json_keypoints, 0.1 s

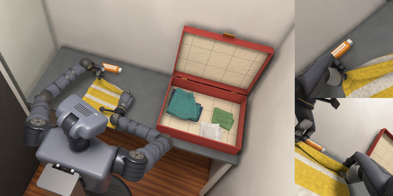R 589 1 31, 69 5 -72, 72 -7 69, 1, tips 16 41 123, 20 59 126, 5 55 126, -13 49 122, -27 51 109. L 668 209 24, -15 -10 -98, -98 10 14, 0, tips 12 -40 123, 18 -55 126, 3 -54 125, -13 -48 122, -28 -50 110. Base. Camera -316 -331 1484, 54 12 -83, 31 -95 7
{"right": {"points": [505.8, -4.8, 116.9, 581.6, 2.1, 23.4, 596.8, 0.6, 38.0], "thumb": [15.6, 40.9, 122.9], "index": [20.1, 58.9, 126.4], "middle": [4.6, 55.2, 125.8], "ring": [-12.7, 49.4, 122.0], "little": [-27.2, 51.2, 109.2]}, "left": {"points": [686.0, 221.2, 142.3, 657.8, 210.2, 25.8, 677.5, 208.2, 22.9], "thumb": [12.2, -39.8, 122.8], "index": [17.7, -54.9, 125.9], "middle": [3.1, -54.5, 124.6], "ring": [-12.6, -48.4, 122.1], "little": [-28.0, -50.1, 109.5]}, "base": [0.0, 0.0, 0.000]}

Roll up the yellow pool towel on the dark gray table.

{"right": {"points": [506.0, -5.5, 116.4, 581.9, 1.4, 23.1, 596.7, -0.1, 37.3], "thumb": [18.9, 68.6, 108.9], "index": [19.6, 38.3, 117.8], "middle": [4.5, 45.2, 121.0], "ring": [-12.7, 50.2, 122.0], "little": [-27.1, 51.2, 109.2]}, "left": {"points": [681.5, 223.6, 146.6, 657.8, 211.2, 29.2, 677.6, 209.3, 27.1], "thumb": [19.4, -68.4, 109.1], "index": [19.8, -35.6, 117.6], "middle": [4.2, -46.3, 120.5], "ring": [-12.5, -48.5, 121.8], "little": [-27.9, -50.0, 109.5]}}
